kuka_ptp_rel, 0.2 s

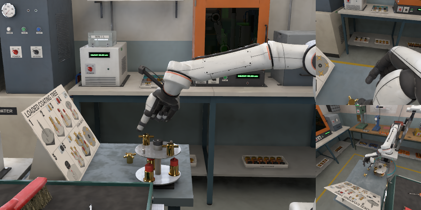R joints 5 11 92 -65 67 104, 706 -199 157, 51 -6 -86, -14 -99 -1, 23, tips 21 35 176, 22 98 179, 9 62 105, -14 57 94, -30 56 84. Torso joints 383. Base. Camera 567 1136 588, 6 -96 -26, -100 -6 0

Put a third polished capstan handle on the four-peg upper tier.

PTP_REL {A1 1.73, A2 0.68, A3 3.43, A4 1.95, A5 -8.03, A6 -0.14}
GRIP(23.2)
